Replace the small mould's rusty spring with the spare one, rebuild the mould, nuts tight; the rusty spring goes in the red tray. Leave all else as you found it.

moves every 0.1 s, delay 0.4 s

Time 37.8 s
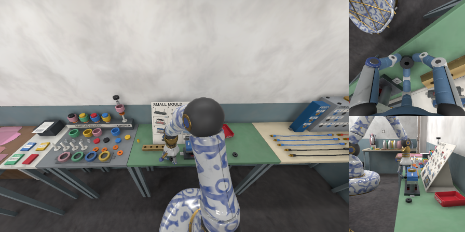C540 R491669351500600500460500592029t500478646i519511645m480511645e513543305

R501498501500501500500t500496500i510506501m490506501
R501492501500502500500t500496500i514508500m486508500
R501482500500504500500t500492501i512507500m488507500
R501467500500506500500t500487500i510506500m490506500
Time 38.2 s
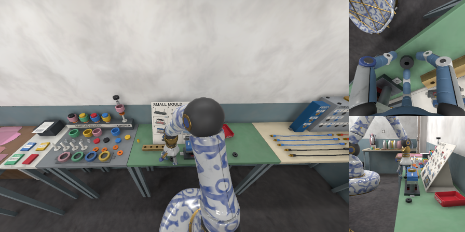C540 R491669351500600500460500592051t500465646i528516646m472516646e513543305

R505455502500507500500t500484500i509505500m491505500
R511446503500507500500t500483500i511506500m489506500
R520444506500507500500t500487500i510506500m490506500
R531449509499508500500
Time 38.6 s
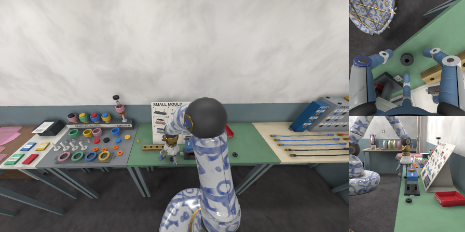C540 R492665351500600500463500593078t500457646i542524646m458524646e514541302

R543459513499508499500
R553473515499507499500
R558488517499507500500
R560500518500508500500
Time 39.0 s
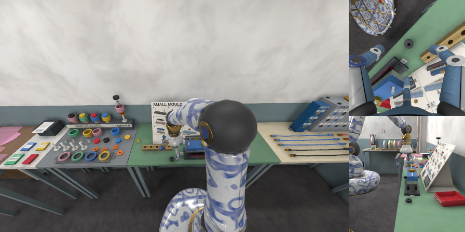C540 R496643353499600501473499596110t500437647i554531647m445531646e520535289

R558508517500508499500
R551513514500507499500
R541514512500507499500
R527510508500506499500
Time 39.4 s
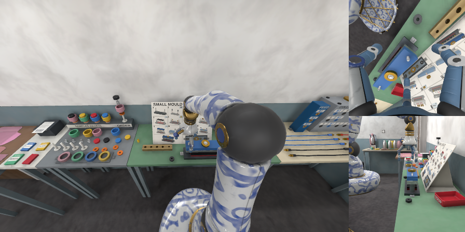C540 R518631359499600500484500599116t500434647i557533646m443533646e526533285

R515505504501504499500
R506503501
hold
R500501500500500500500
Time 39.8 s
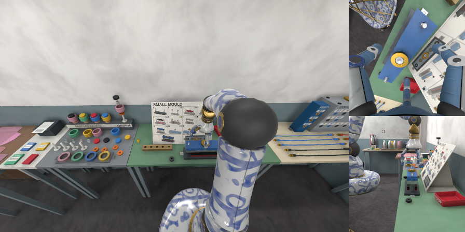C540 R540636365499600499495501600116t500434647i557533646m443533646e529536293

hold
hold
hold
hold
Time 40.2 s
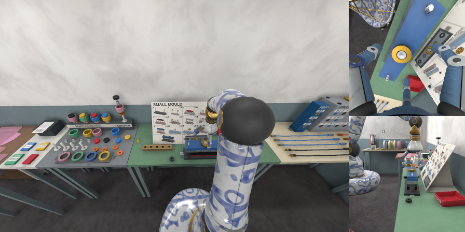C540 R544637366500600500499500600116t500434647i557533646m443533646e530536295

R500508500t500507500i496497500m504497500
R500516501t500512500i491495500m509495500
R500521501t500512500i489494500m511494500
R500520500i489494500m511494500e496505511
R500515499i489494500m511494500
R500509500t500503500i489494500m511494500
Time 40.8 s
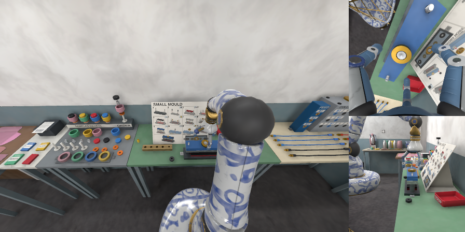C540 R544639366500600500499500600114t500436647i556533646m443533646e530537296

R501504500t500505500i490494500m510494500
R500502500t500507500i490494500m510494500
Rt500503500i497498500m503498500
Rt500516498i483490495m516490495
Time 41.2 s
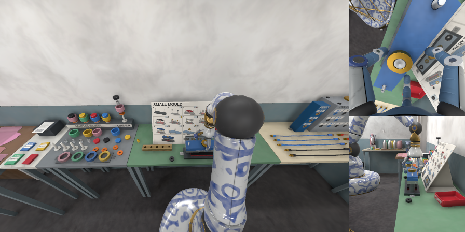C540 R544647366500600500498500600086t500447647i543525646m457525646e529538300

Rt500530493i470481486m530481486
Rt500536489i465478480m535478480
Rt500537489i474478484m526479484
Rt500541487i475477483m526478483
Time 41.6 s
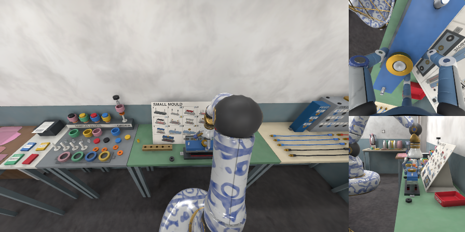C540 R544648366500600500499500600070t500449647i534520647m466520647e529539301

Rt500540487i478477484m522477485
Rm520477485
R500499501
R500499502i481476485m517476486
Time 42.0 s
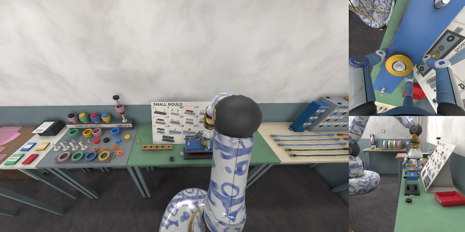C540 R544648366500600500498500600050t500451646i517518642m483518642e529539301

hold
R500499502
Ri479478483m521478484
hold
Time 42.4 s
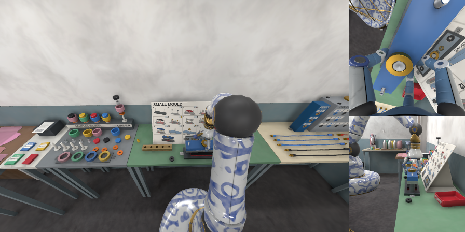C540 R544648366500600499498501600048t500451646i515518642m486518642e529539301

hold
R500495502
R500491502
R500484502
R500478502
R500480502
R500485502i481478484m517478485
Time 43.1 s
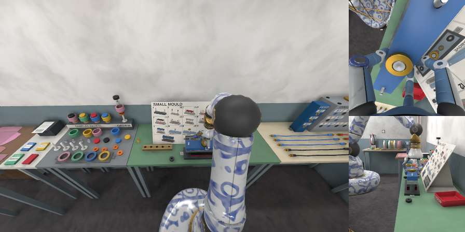C540 R544648366500600499499501600046t500451646i513518642m487518642e529539301

hold
hold
hold
R500492502
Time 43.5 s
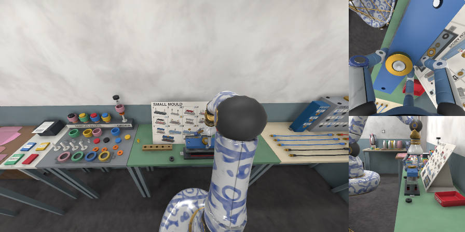C540 R544642366500600500499500600046t500451646i513518642m488518641e529537298

R500487502
R500479502
R502473502m518479484
R508471501500501500500
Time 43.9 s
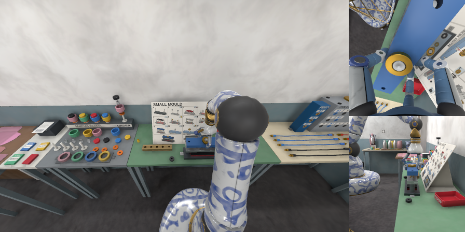C540 R544641366500600500498500600045t500451646i512518642m488518641e529537297

R517470502500502500500
R530469504499502500500
R541473506499502500500
R549481507499503500500
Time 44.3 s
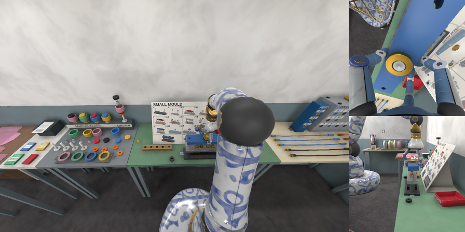C540 R545633367500600500499500600046t500451646i512518642m489518641e529536294

R552487508500503500500
R554493508500503500500
R555499507
R555506508500502499500
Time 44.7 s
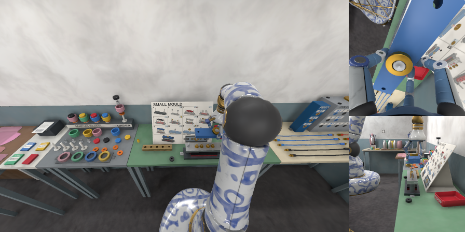C540 R559622369500600500502500600045t500451646i512518642m489518641e532536294

R553512508500503499500
R548520507500503500500
R544528506500503500500
R536537505500503499500
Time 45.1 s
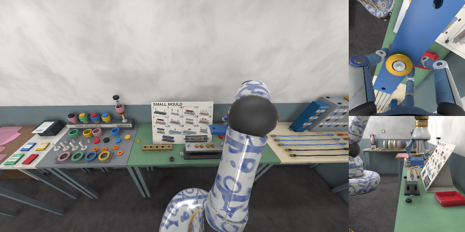C540 R583621372499600500505500600045t500451646i512518642m489518641e539540303

R528544504500502499500
R519548503500502499500
R513548502500503499500
R507544501501503499500
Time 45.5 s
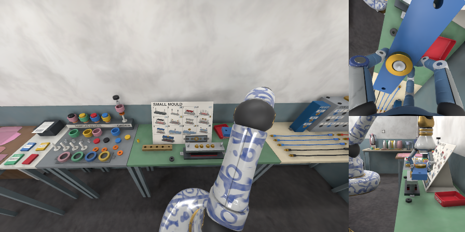C540 R603632375499600500510500600045t500451646i512518642m489518641e550549314

R503538500501503499500
R500529500500502500500
R499520500
R499513499
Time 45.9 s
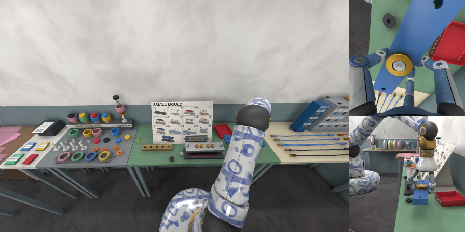C540 R611654376500600500513500599045t500451646i512518642m489518641e558559321

R499507499
hold
R500498500
hold
